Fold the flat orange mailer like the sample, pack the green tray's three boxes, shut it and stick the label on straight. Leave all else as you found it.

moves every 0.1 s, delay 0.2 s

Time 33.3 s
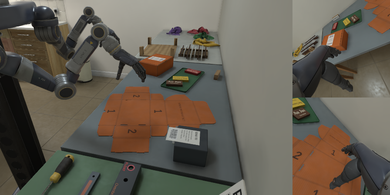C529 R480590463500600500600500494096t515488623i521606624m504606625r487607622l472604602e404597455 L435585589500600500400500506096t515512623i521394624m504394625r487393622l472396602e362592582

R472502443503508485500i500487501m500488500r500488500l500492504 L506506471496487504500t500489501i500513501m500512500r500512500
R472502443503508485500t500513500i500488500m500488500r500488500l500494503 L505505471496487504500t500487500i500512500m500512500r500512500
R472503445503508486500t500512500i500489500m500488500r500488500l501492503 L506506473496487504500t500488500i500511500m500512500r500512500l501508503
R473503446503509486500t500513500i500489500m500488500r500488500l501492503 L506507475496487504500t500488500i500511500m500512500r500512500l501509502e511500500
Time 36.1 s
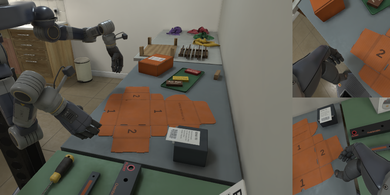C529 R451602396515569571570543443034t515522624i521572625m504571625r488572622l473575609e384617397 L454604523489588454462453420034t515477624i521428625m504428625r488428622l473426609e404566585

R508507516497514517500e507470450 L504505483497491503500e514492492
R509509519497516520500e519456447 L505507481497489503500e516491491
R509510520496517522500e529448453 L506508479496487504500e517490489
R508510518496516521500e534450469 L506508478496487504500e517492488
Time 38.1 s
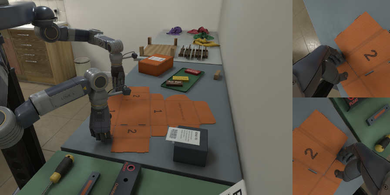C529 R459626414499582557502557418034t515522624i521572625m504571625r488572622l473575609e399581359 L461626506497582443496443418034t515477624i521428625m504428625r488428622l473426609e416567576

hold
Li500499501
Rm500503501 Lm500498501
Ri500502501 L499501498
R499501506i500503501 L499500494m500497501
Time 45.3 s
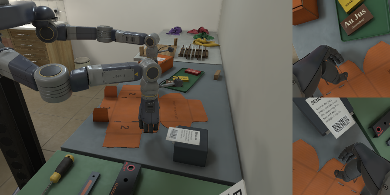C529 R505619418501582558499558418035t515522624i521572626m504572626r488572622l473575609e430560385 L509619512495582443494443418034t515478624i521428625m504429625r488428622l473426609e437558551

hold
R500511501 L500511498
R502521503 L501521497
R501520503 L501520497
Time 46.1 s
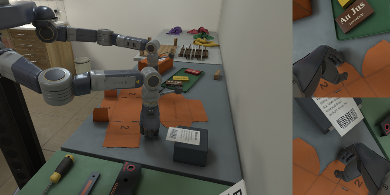C529 R506627419500582558499558418034t515522624i521571625m504571626r488572622l473575609e430564387 L510627510495582443494443418034t515478624i521429625m504429625r488428622l473426609e437562548

Rm499501500
R499500501i500501500 L499500499i501499500
R499500505 L499500495m500498500
R499500508 L499499492499500500500
R499497507505500500500m500501500 L499496493495500500500
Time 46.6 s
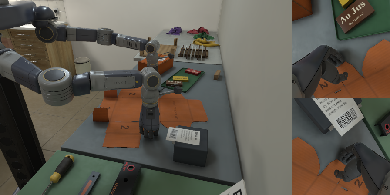C529 R505627419501582558499558418034t515522624i521571625m504571625r488572622l473575609e430564388 L509627510495582443494443418033t515478624i521429625m504429625r488428622l473426609e437561548

R499492503510500499500i500501500 L499492497490500500500
R499488502514500499500 L499488498486500501500m500502500
R499484502516500499500 L498484498484500501500i499502500
R499482505514499499500m501495499 L497482495486501501500i499503500m500505500
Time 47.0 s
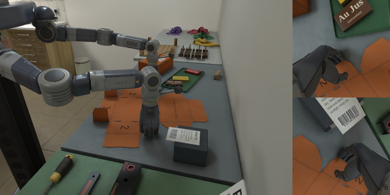C529 R505626421501578563499563422038t515521624i521573626m503575626r488572622l473575609e429564387 L510626509495578438494437422037t515478624i522426626m504425625r488428622l473426609e437561549

R499482510512499500500i500497499m501493498e499496499 L497482490488501501500i499504500m500506500
R499481515510500500500i500496499 L498481485491500501500m501507499
R500482521507499500500m501492498 L497482479493501501500i499505499m501508499
R500484526505499500500i500496500m500499500 L497484473494501500500
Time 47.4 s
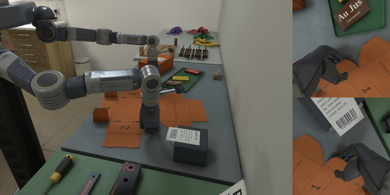C529 R506618421501565576499576435038t515522624i521574625m504576626r488572622l473575609e428564383 L510618508494565424495424435038t515478624i521426626m503424626r488428622l473426609e435562553

R500488530m500501501 L496488470m500499500
R500492531502499500500m499503501 L496492469i500497501e508495486
R500496533i500505502 L496497468i500495501m500495501
R500503532501500500500i500506502m499504502 L497503468i501494501
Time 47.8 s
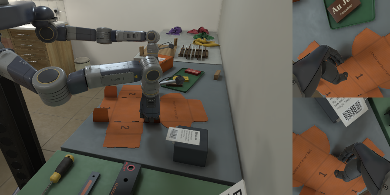C529 R506610431501560580499580440031t515521624i521566624m504569624r488572622l473575609e429562385 L509610499494560420495420441030t515478624i520434624m504433624r488428622l473426609e436561551

R500509530i500507502m500504502 L497509470499500501500i501493501m499495501
R500514526i500508502m500504502 L497514474m499495501
R500517522i500508501m500501500 L497517478i500493502
R499518517501500500500i500504500m500499499e503505513 L497517483499500500500i500496501m500501500
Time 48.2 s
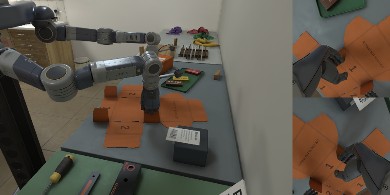C529 R507611444501559581500581441033t515522624i521567625m504572625r488572622l473575609e432563392 L508611485494559419495419441032t515478624i521432624m504429625r488428622l473426609e439560544

R498518511502500500500 L498517489
R499515506502500500500 L498516494498500500500
R499512503502500500500i500501500 L498512497497500500500i500499500
R498507501i501500500 L498507499i500501500
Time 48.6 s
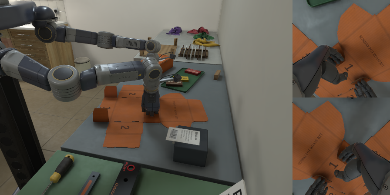C529 R507619452501558582499582442036t515522624i521574626m504572625r488572622l473575609e433566397 L508619478493558419496419442036t515478624i521426626m504428625r488428622l473426609e439564539

Ri500498499 Li500502500
Ri500497500m500501501 Li500503499
hold
R499497499 L499497502501500500500m501499500
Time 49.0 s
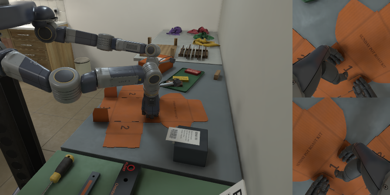C529 R507622452501557582499582443036t515522624i521573625m504571625r488572622l473575609e432568398 L508622477493556417496417444035t515478624i521427626m504429625r488428622l473426609e439567539

R498485492496500500500i500499500 L499485508505500499500e503487502
R498472484491500500500m500501500 L500472516509500499500e504477504
R496467480489500500500 L498467520511500499500
R494468479489500500500 L496468521511500499500
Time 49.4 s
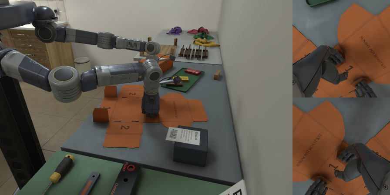C529 R507618450501560580499580440035t515522624i521572626m504571626r488572622l473575609e433566397 L508618480494560420495420440034t515478624i521429625m505428625r488428622l473426609e439564540

R492470478488500500500 L495471523511500499500m499500500
R491473476488500500500e499479491 L494473524512500499500
R491477478489500500500e500480493 L493476522511501499500
R492480481491500500500 L494480519509501499500
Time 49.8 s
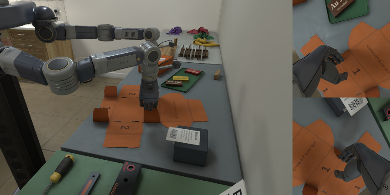C529 R505605440501574568499568426035t515522624i521571626m504572625r488572622l473575609e433557393 L507605490495573432495432427034t515478624i521428625m504428625r488428622l473426609e440555544

R493486487494500500500 L495486513507500499500
R495491492496500501500 L497491508504500500500
R497496497 L498496504502500500500
R499499499499500500500
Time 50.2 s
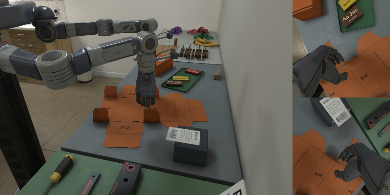C529 R502598432501581558499558419035t515522624i521571626m504572625r488572622l473575609e432550389 L505598498496581442493442419034t515478624i521428625m504428625r488428622l473426609e439548547

R499500500
hold
hold
hold
L498499499
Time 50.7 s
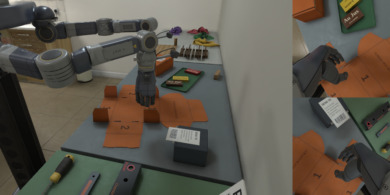C529 R502598432501582557499557418035t515522624i521571626m504572625r488572622l473575609e432550389 L505597498496582443493443418034t515478624i521428625m504428625r488428622l473426609e439547547

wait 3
Lt500501501i500498501
Lt500509502i500490502m500495501r500505498l500501500
Lt500520502i501478502m501483502r501519486l503514496
Lt500529499i502474500m502472501r502530467l506531480
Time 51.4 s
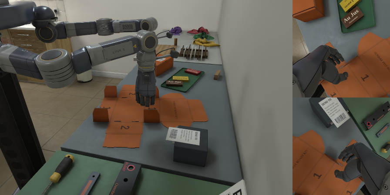C529 R502598432501582557499557418035t515522624i521571626m504572625r488572622l473575609e432550389 L505597498495582443493443418036t515478624i521427626m504428625r488428622l473426609e439547547

Lt500526497i502476497m502471499r502527453l506533462
Lt500517497m502481498r502513460l503520458
Lr501502477
Ll500500486
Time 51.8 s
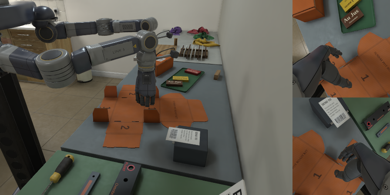C529 R502598432501582557499557418035t515522624i521571626m504572625r488572622l473575609e432550389 L505597498495582443493443418094t515507624i523398626m505399626r490460582l479460582e439547547

Lr500500497
Rt500499500i500502500
Rt500492502i501510502m500505501r500494498l500498500 Lr500500499l500499499
Rt500480502i501521502m501517502r501481486l503485496
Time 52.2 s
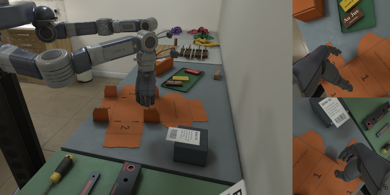C529 R502598432501582557499557418035t515522624i521571626m504572625r488572622l473575609e432550389 L505597498495582443493443418096t515512623i523394624m506394625r490460567l479462561e439547547

Rt500472500i502529499m502528501r502470466l506468480
Rt501474497m502529499r502474453l506467462
Ri501514497r501487460l502480457
Ri501506498m501509498r501498477l500496471
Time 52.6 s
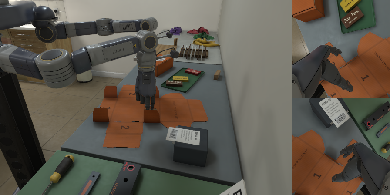C529 R502598432501582557499557418080t515500626i523597627m505593627r489547599l478551599e432550389 L505597498495582443493443418096t515512623i523394624m506394625r490460566l478461560e439547547

Rl500502488
Rr500500498l501500496
R498500500498500500500t500508501i500492500m500492500r500500499l501500497 L494499502502507498500t500492501i500512501m500509500
R499501502495500500500t500511501i500488500m500488500 L487498504505520494500t500488501i500515501m500512500e494496515
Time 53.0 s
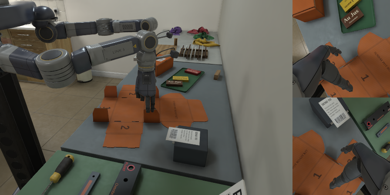C529 R502598432501582557499557418096t515488623i524604625m506606625r490540567l478540562e432550389 L505597498495582443493443418096t515512623i523394624m506394625r490460566l478461560e439547547

R499501503493500500500t500513501m500488500 L481497506508529491500t500488501i500514501m500512500e491493521
R498501503493501500500t500512500i500489500m500488500 L479498508509532490500t500488500i500511500m500512500e490494522
R498501503493501500500t500512500i500487500m500488500 L479498507508532491500t500487500i500512500m500512500e487496524
R500500503492501500500t500513500i500487500m500488500 L480497506508532491500t500487500i500511500m500512500e488495521
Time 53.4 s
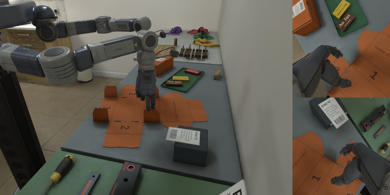C529 R502599432501586551499551414078t515500624i523592625m506595625r490540566l479539559e433548391 L499597500487588454462452421078t515500624i523409626m506406625r490460566l478461560e436545553

R500502503492501500500t500513500i500488500m500488500 L480498505508532490500t500488500i500511500m500512500e486495522
R499502502493500500500t500511500i500488500m500488500 L479498506508532490500t500489500i500512500m500512500
R499502502493500500500t500510500i500493500m500488500 L478497506508532491500t500490500i500507500m500512500
R499502503493501501500t500508500i500495500m500495500 L478498504508532491500t500491500i500506500m500505500
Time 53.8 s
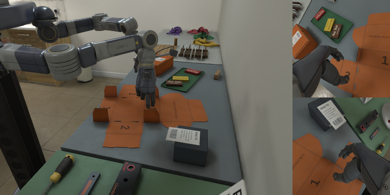C529 R502600433501591540497540409048t515515624i523577625m506580625r490540566l479539559e435548397 L490597504482595473422470445048t515485624i523423626m506421625r490460566l478461560e430543564

R499502502492501500500t500502500i500497500m500495500 L478499503508532490500t500498500m500505500e481498521
R500502502492501500500t500503500 L478501502508531490500t500497500m500502500e481497519
R500503502493501500500t500503499m500497499 L476502500507532491500t500498499i500503499m500503499e479502520
R500503501495500500500t501513497i499494499m500493498r500500497l500500498 L474503498505533491500t501489498i500506499m500506499r500500498l501500498e475505522
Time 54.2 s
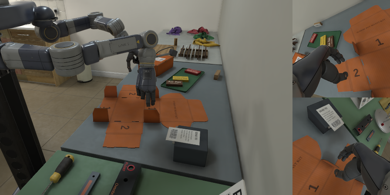C529 R503601434501596530496530405032t515523624i523569625m506571625r490540566l479539559e436547402 L481597507489599494402488487032t515477624i523431626m506430625r490460566l478461560e421542574

R500503501495499500500t500503500i500498500m500498500r500500499l500499500 L472505497503533492500t500499500i501500500m500501500r499500500l501500500
R500503501495499500500t500508498i500495499m500496499r500500498l500500499 L471506494502533492500m500499501
R500504501496500500500t499494501i501503500m500503501r500500502l500500501 L471508492502533492500r500500501e474512517
R501504501496500500500t499495501 L472508492503533492500e477508514
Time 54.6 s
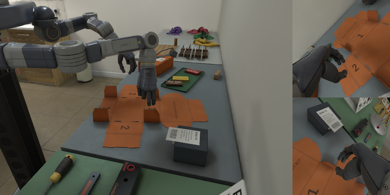C529 R503603434501598520497520402021t516530623i523565625m506566624r490540565l478539559e437547409 L469599506504600504409502542025t515473624i524433625m506433625r490460566l479461559e407545585

R501504500495500500500i500504501 L472508491503533492500e478506512
R501504501495500500500 L471509491502533492500e479505510
R501504501496499500500 L471509492502534492500e481505508
R501504500496499500500 L472508492503534492500
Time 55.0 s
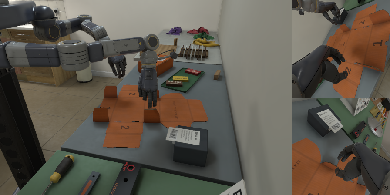C529 R504605435501599514496514401028t515525624i524568625m506568625r490540566l478539559e437547414 L458602502516599503437508577028t515475624i524432625m506432626r490460566l479461560e399548590

R501504500496500500500 L474507492503531493500
R500504500496500500500 L477507494502528494500
R500503500497500500500 L482506495501522495500
R500501500498500500500 L488504496501515496500e498508500
